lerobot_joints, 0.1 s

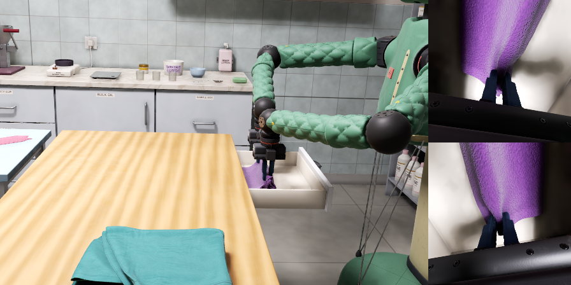R joints 84 28 -106 109 78 -74 -7, 660 5 751, 0 0 -100, 100 0 0, 12. L joints 71 50 -90 115 72 -82 -24, 667 200 751, 0 0 -100, -100 -1 0, 11. Torso joints 620. Base. Camera 996 1898 1375, -7 -96 -28, -100 6 4
{"right_j1.pos": 84.0, "right_j2.pos": 28.2, "right_j3.pos": -105.7, "right_j4.pos": 109.3, "right_j5.pos": 78.0, "right_j6.pos": -74.4, "right_j7.pos": -6.7, "right_grip.pos": 11, "left_j1.pos": 71.0, "left_j2.pos": 50.2, "left_j3.pos": -90.1, "left_j4.pos": 114.8, "left_j5.pos": 72.4, "left_j6.pos": -81.6, "left_j7.pos": -23.7, "left_grip.pos": 10, "t1.pos": 619.7, "forward.pos": 0.0, "left.pos": 0.0, "turn_left.pos": 0.0}

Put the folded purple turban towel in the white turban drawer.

{"right_j1.pos": 83.3, "right_j2.pos": 28.3, "right_j3.pos": -106.1, "right_j4.pos": 110.1, "right_j5.pos": 76.9, "right_j6.pos": -74.2, "right_j7.pos": -5.7, "right_grip.pos": 6, "left_j1.pos": 70.2, "left_j2.pos": 50.5, "left_j3.pos": -90.5, "left_j4.pos": 115.6, "left_j5.pos": 71.4, "left_j6.pos": -81.1, "left_j7.pos": -23.0, "left_grip.pos": 5, "t1.pos": 619.7, "forward.pos": 0.0, "left.pos": 0.0, "turn_left.pos": 0.0}
